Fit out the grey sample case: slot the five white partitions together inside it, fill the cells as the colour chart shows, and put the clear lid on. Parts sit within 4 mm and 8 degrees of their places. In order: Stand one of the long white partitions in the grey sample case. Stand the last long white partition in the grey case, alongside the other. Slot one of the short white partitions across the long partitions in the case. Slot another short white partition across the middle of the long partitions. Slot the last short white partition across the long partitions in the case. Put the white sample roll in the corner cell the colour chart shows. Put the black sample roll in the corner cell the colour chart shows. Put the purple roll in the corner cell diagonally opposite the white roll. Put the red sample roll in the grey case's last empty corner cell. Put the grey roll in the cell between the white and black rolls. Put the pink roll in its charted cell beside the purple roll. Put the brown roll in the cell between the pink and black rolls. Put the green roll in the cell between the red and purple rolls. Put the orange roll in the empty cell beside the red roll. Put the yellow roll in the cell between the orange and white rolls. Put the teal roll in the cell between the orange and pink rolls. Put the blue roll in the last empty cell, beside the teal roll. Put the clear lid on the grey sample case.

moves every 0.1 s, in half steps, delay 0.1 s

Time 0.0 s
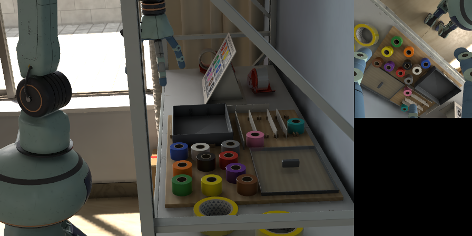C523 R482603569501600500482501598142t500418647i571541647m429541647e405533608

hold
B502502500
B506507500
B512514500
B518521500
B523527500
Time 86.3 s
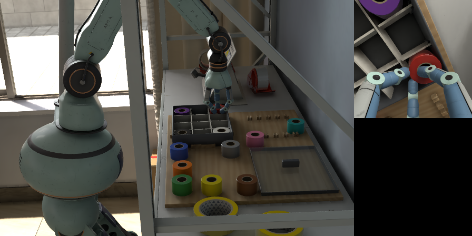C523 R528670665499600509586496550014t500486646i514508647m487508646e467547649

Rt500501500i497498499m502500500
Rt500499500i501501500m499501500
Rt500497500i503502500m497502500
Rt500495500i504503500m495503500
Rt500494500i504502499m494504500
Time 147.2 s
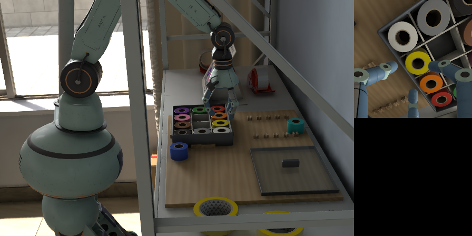C523 R533662640501600500452501588060t500462646i533519646m467519647e464544642

R607496498500514500500
R608500496500514500500
R608500496500514500500
R611500495501514498500
R611502495499514497500
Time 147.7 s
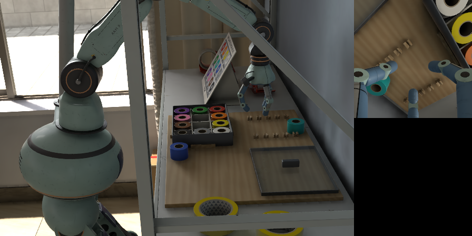C523 R562660639500600500464500593060t500462646i533519646m467519647e482558641

R611502495499514497500
R604504496501514498500
R578514498501510498500
R550524499499506497500
R525518500499504497500
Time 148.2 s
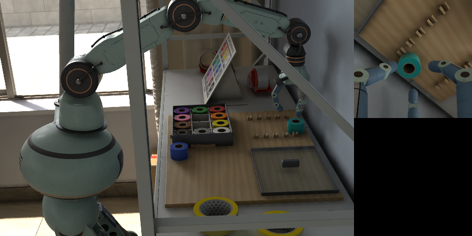C523 R587662638500600500475500597060t500462646i533519646m467519647e501581640

hold
hold
hold
R500518500
R500534500
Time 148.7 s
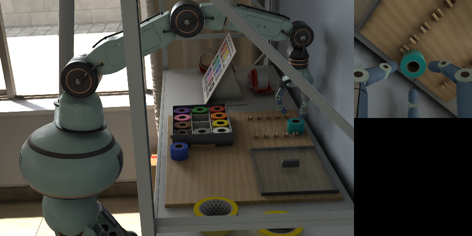C523 R589664638501600500476501597060t500462646i533519646m467519647e503586640

R500540500
R500532500
R500518500
hold
hold
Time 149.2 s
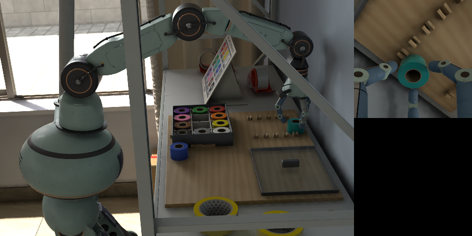C523 R589672638501600500476500597060t500462646i533519646m467519647e505588640

R500500500
Rt500504500i496498500m504497500
hold
Rt500504500m504497500
Rt500504500i496498500m504497500
Rt500501500i501500500m501500500
Rt500504499i494497498m506497498
Rt500509497i488493496m513493495
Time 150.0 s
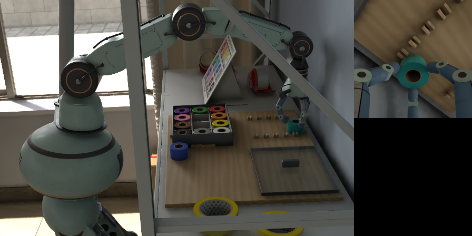C523 R589672638501600500476501597052t500466647i530517647m471517647e504588640

Rt500513496i483490494m517490493
R500496500
R500474500
R500450500
R498438499
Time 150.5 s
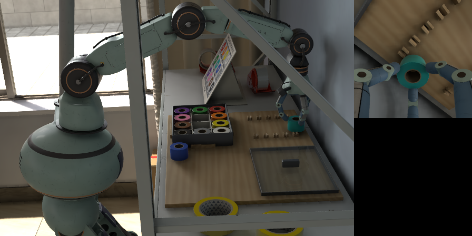C523 R589668638501600500476501597049t500467646i528516646m472516646e504587640

R495436502
R472440506500502500500
R446450512500504500500
R418468518500508500500
R402488523502508501500
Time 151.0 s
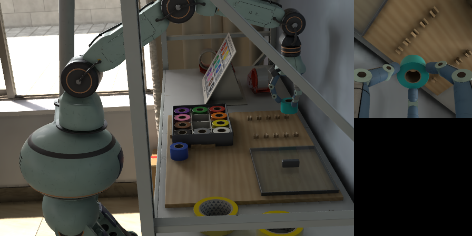C523 R581653640502600500478501598049t500467646i528516646m472516646e497575641

R395498524502510501500
R395500524499510502500
R394500525499510502500
R394500525501508503500
R395498524501508503500
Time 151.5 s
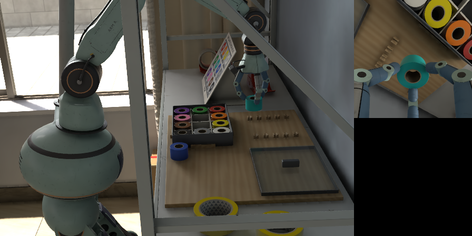C523 R553653647502600500487500599049t500467646i528516646m472516646e476553644

R397500523499510502500
R397500525499510502500
R397500525501510503500
R397502523501508503500
R404508519501508503500
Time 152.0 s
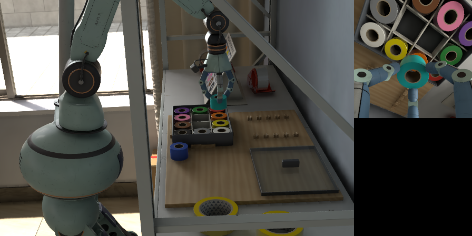C523 R524653653502600500496500600049t500467646i528516646m472516646e456540645

R433524515501506503500
R466538509t500513496m515490495
R488530505
hold
hold
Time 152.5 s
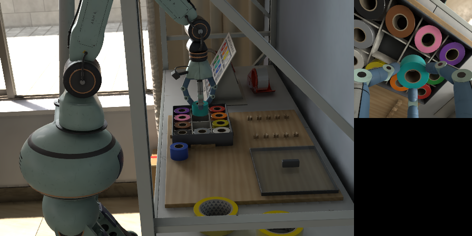C523 R512660656501600500499500600049t500467646i528516646m472516646e449538646

hold
R501506498500502500500
R501514498
R500518500
R500518500
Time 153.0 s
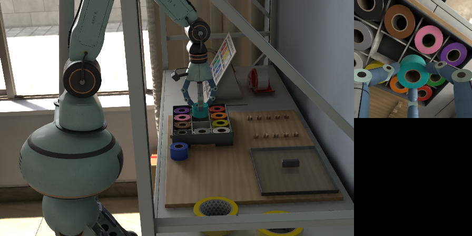C523 R512662656501600500500500600049t500467646i528516646m472516646e450538646

R500518500
R502520501
R500524500
R500526500
R500522500
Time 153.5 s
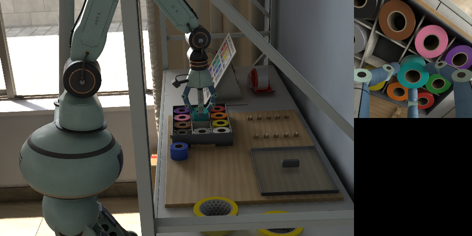C523 R512667656501600500500500600049t500467646i528516646m472516646e454540646

R500516500
R500508500
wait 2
Rt500510497i489494496m512493496
Rt500503499i496498499m504498499
Rt500499500i501500500m499500500
Rt500497500i503501500m497501500
Rt500496500i503502500m497502500
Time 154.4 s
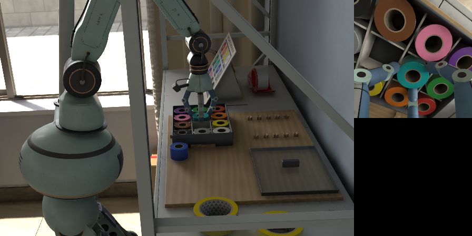C523 R512670656501600500500500600051t500466646i529517646m471516647e457541647

hold
Ri502502500m498502500
hold
R500496500i502501500
R498478499
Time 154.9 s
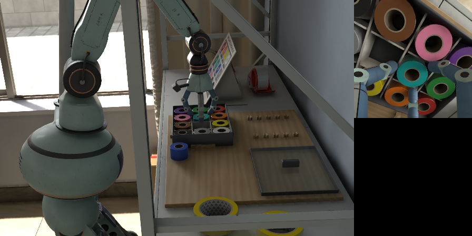C523 R512670656501600500500500600059t500462646i532519646m467519647e457541647

R497458494
R489456469500502500500
R479466441500504500500
R471482419500506500500
R468494406500508500500
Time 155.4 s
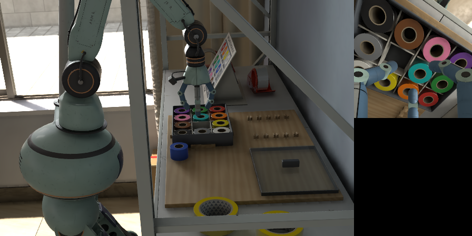C523 R509661647501600501502499600060t500462646i533519646m467519647e448538644

R466500403499508502500
R466502403497506501500
R466502401497506501500
R466500403497508501500
R466500403497508501500
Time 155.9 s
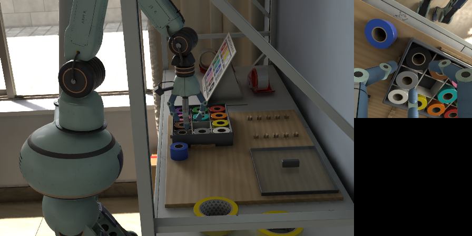C523 R500661620501600501509499600060t500462646i533519646m467519647e442536640

R467502408497506501500
R476514431497506501500
R486522454
R493518478
hold
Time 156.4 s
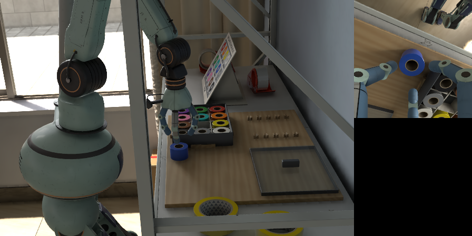C523 R493664602501600500514500599060t500462646i533519646m467519647e444537635

hold
R500500500
R500504500
R500518500
R500532500
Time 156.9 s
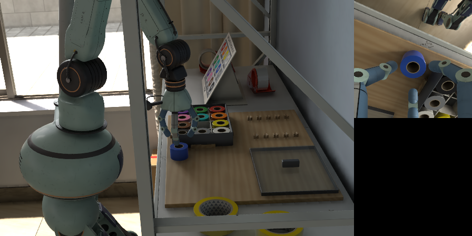C523 R493665602501600499514501599060t500462646i533519646m467519647e445537635

R500538500
R500534500
R500518500500500500500
R500506500
hold
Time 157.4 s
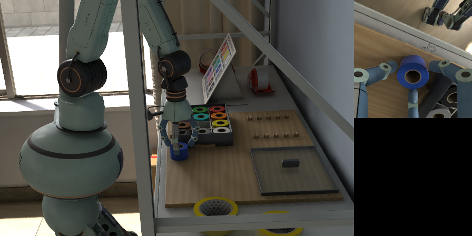C523 R493673602501600500513500599060t500462646i533519646m467519647e451539631

hold
Rt500504500i496498500m504498500
hold
Rt500504500m504498500
Rt500504500i497498500m501499500
Rt500504500i497498500
Rt500499500
Rt500504499i495497499m507496498
Rt500509497i489494496m513492495
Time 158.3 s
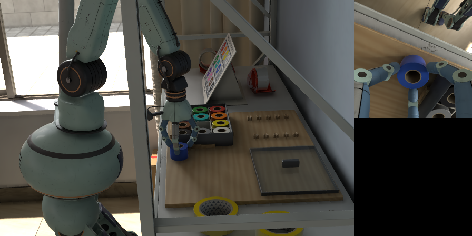C523 R493673602501600499513500599052t500466647i529517646m470518647e451539631

R500496500t500514495i484491494m518490493
R500476500
R500456500t500513496m516491494
R501442503m516490494
R504440509
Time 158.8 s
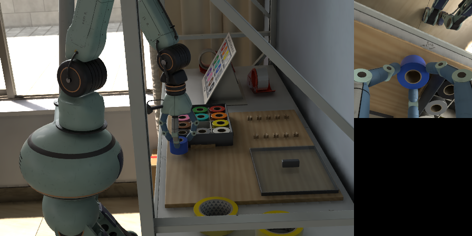C523 R493666602501600499514500599049t500468646i528516646m472517646e447538633

R515448528500502500500
R527458552500506500500
R536478573502508501500
R542492583502508501500
R545500587502508501500
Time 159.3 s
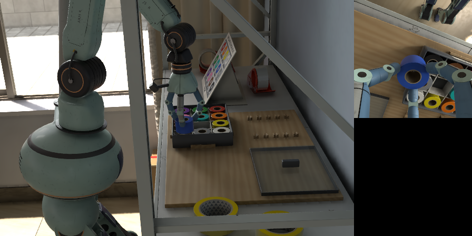C523 R499655615501600499518501598049t500468646i528516646m472517646e439535640

R544502589503508499500
R544502589501508498500
R540504582501508498500
R530518559
R518528534503502499500
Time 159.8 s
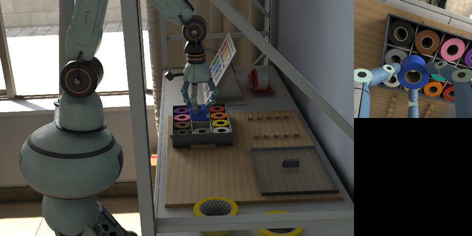C523 R510656637501600499525501597049t500468646i528516646m472517646e444536642

R508522515
hold
hold
R500500500
hold
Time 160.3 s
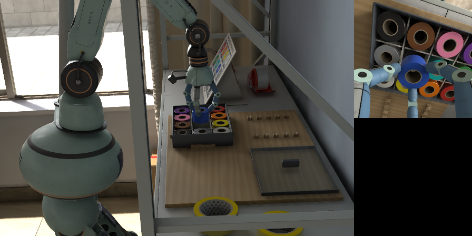C523 R512659640501600500525500597049t500469646i528516646m471516646e448537642

R502506501i484492494m517492494
R500514500
R500516500
R501516498
R500520500
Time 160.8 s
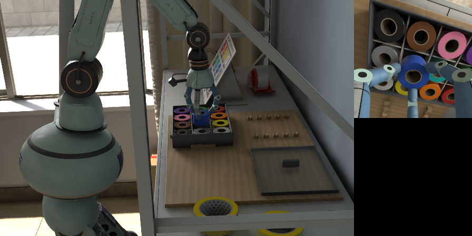C523 R512662640501600500525500597049t500469646i528516646m471516646e450538642

R500522500m518493495
R500518500
R500514500
R500514500
R500514500
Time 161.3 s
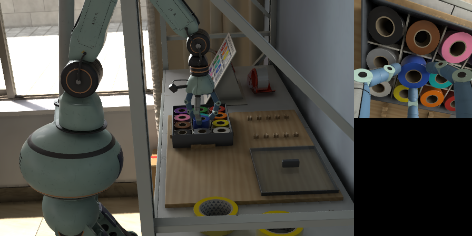C523 R512667640501600500525500597049t500469646i529516646m471516647e454540642

R500508500
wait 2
R500500500t500505498i491496497m509496497
Rt500501500i499500500m501500500
Rt500498500i502501500m498501500
Rt500496500i503502500m497502500
Rt500496500i503502500m497502500
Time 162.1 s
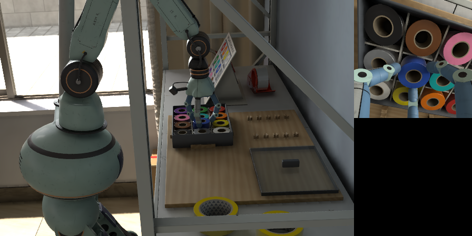C523 R512669640501600500525500597052t500468646i530517646m470517647e455540642

Ri502501500
Rt500497500
hold
R500488500t500498501
R500466500502502501500
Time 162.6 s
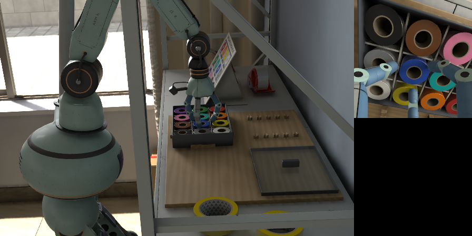C523 R512669640501600500525500597059t500463646i532518646m467519647e455540642

R511456488502512501500i501501501
R529460466499528502500
R550474445499544502500
R563490432500554500500
R569500425500560500500
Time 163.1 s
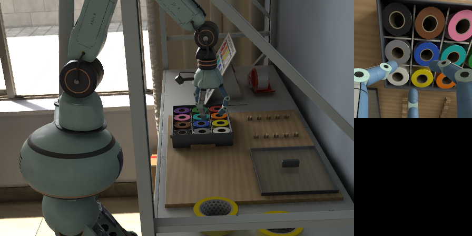C523 R520659632500600500548500588061t500462647i534519647m467519647e453539641

R569500425500562500500
R569500425498562499500
R569500425498560499500
R569502425498560499500
R569502425498562499500
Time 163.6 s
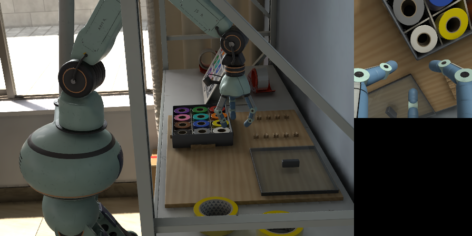C523 R538659611500600501588500547061t500462647i534519647m467519647e468547633

R569500425498562499500
R569500425498562499500
R570502424498562499500
R569502425498560499500
R566502426498560499500
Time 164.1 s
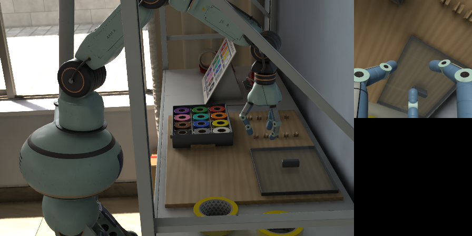C523 R557659591500600500600500490061t500462647i534519647m467519647e482560622

R566502426499560497500
R557510440499550497500
R536526462498532499500
R518528483498514499500
R505514496499504497500
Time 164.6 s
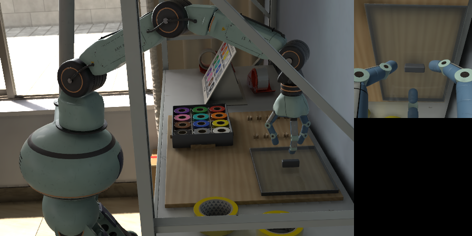C523 R571663576499600500586500450061t500462647i534519647m467519647e494579611

hold
hold
hold
R502524501t500506500i495497500m505497500
R502548501
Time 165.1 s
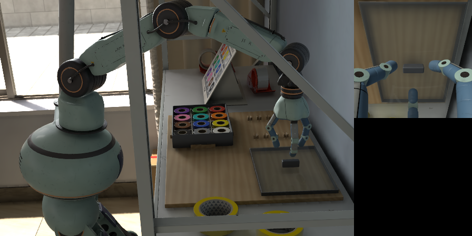C523 R571664575501600500586499449061t500462647i534519647m467519647e494579611

R502554501t500506500i495497500
R502542501t500503499i497498499m503498499
R500524500t500507498i492495497m508495497
R500508500t500501500i498499500m501499500
hold
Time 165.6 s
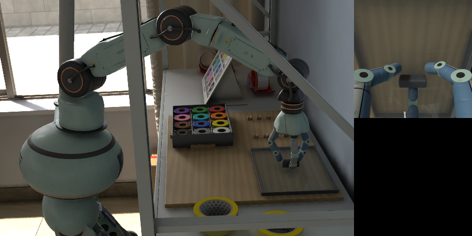C523 R571675576501600500586499449042t500471646i525514646m475514645e497584610

Rt500497501
Rt500504500i496498500m503498500
Rm504498500
Rt500505500i495497500m504498500
Rt500505500i496498500m504498500
Rt500504500i496498500m504498500
